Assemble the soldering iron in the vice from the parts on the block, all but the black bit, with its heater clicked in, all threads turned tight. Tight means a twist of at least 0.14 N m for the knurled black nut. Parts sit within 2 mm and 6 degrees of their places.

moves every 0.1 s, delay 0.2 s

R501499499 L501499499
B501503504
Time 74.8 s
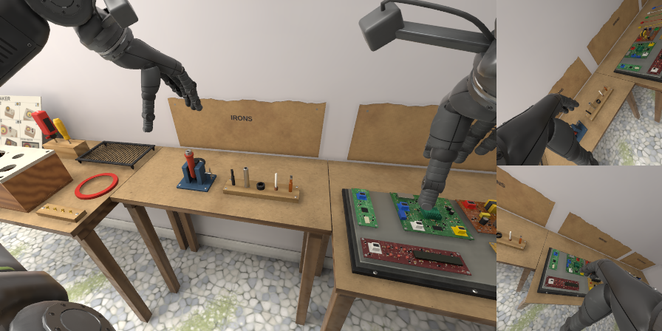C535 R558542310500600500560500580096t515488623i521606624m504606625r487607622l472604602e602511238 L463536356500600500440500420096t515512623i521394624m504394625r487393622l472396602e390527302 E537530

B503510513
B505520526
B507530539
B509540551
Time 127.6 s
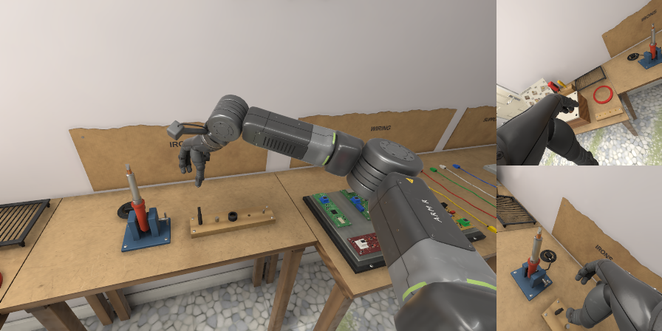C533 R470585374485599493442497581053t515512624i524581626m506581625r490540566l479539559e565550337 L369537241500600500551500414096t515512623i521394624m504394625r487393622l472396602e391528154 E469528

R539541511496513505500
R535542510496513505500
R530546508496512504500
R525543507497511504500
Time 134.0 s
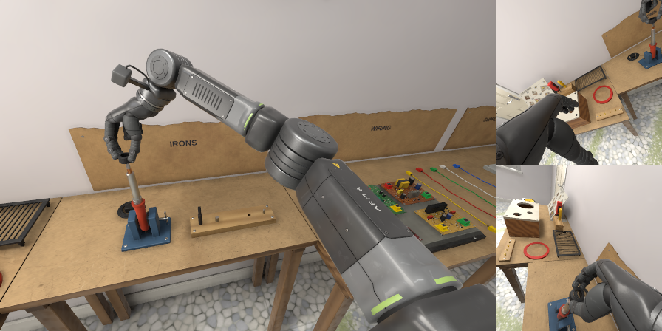C533 R432564364489595471407500536022t514526625i524561626m506565626r490543556l478541551e525541334 L369537241500600500551500414096t515512623i521394624m504394625r487393622l472396602e391528154 E469528

R503498499
R503498499
hold
Rt503514497m500495499
hold
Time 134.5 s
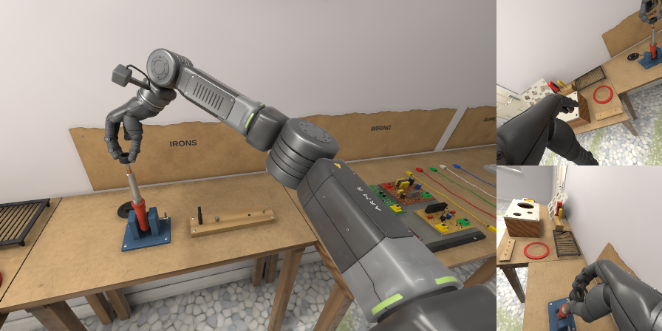C533 R433564364489595471407500536022t514526625i524561626m506565626r490543556l478541551e526541334 L369537241500600500551500414096t515512623i521394624m504394625r487393622l472396602e391528153 E469528

hold
R501500498503500499500
R501500497505500498500
R501500498
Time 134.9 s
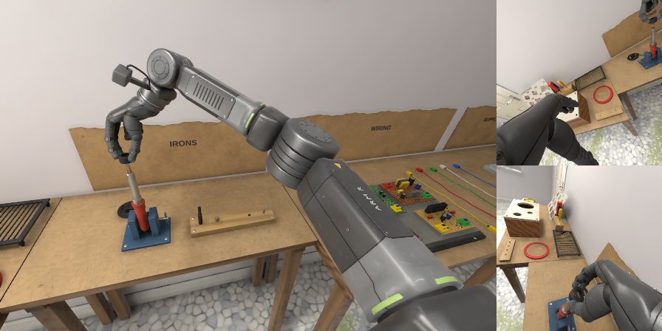C533 R433563364489595471407500536022t515526625i524561626m506565626r490543556l478541551e526541334 L369537241500600500551500414096t515512623i521394624m504394625r487393622l472396602e391528153 E469528

R501500499
R502504500501500500500
R502508499
R502513500
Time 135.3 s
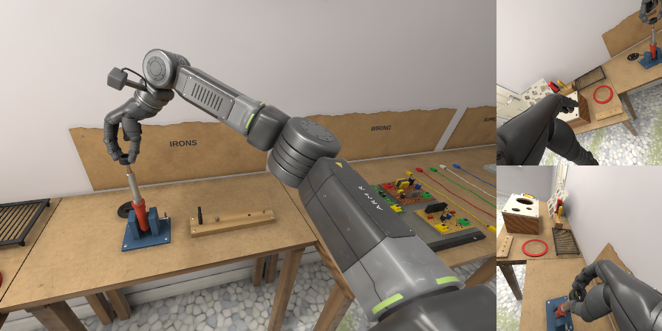C533 R433564363491597476407500536022t515526625i524561626m506565626r490543556l478541551e527541334 L369537241500600500551500414096t515512623i521394624m504394625r487393622l472396602e391528154 E469528

R501516499
R501518500
R501519499
R501521500t501514496
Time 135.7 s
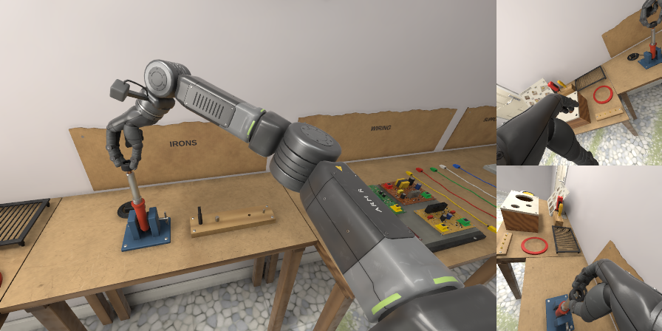C533 R433569363491597476407500536022t515526625i524561626m506565626r490543556l478541551e528544335 L369537241500600500551500414096t515512623i521394624m504394625r487393622l472396602e391528154 E469528

R502522500
R502526500
R501527500
R501527499e503512501
